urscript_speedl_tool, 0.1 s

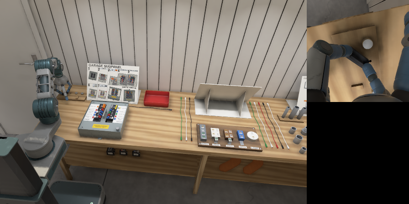R -724 1086 1402, -2 100 4, 89 0 46, 36, tips 0 -28 157, 109 0 149, 0 27 157, -110 0 149. Base. Camera 1939, 1 65 76, 100 -1 0

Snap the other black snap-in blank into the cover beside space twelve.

speedl(in_tool([0.007, -0.001, -0.116, 0.00, 0.00, 0.00]), a=5)
rq_move(222)
set_thumb([0.000, 0.000, 0.000])
set_index([0.000, 0.000, 0.000])
set_middle([0.000, 0.000, 0.000])
set_ring([-0.014, 0.000, -0.013])
set_base([0.000, 0.000, 0.00])
